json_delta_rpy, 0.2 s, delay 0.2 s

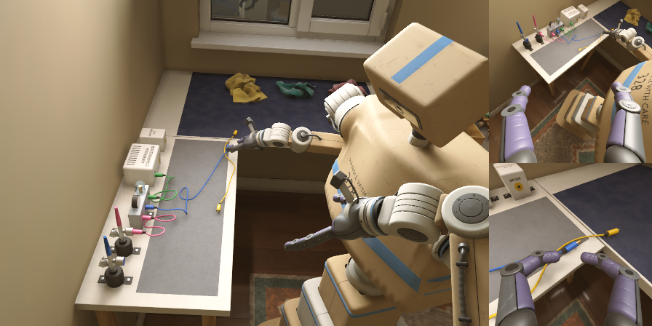R 237 -636 40, 50 -65 -57, -80 -60 -2, 29, tips 0 -23 130, 0 22 131. L 268 88 388, 24 -66 -71, -85 -50 18, 126, tips 0 75 146, 0 -74 147. Base. Camera 566 548 945, -24 -74 -63, -96 26 6

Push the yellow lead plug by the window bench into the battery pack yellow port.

{"right": {"position": {"x": -12.6, "y": -30.4, "z": -1.0}, "rotation": {"roll": 0.3, "pitch": 0.1, "yaw": -11.5}}}
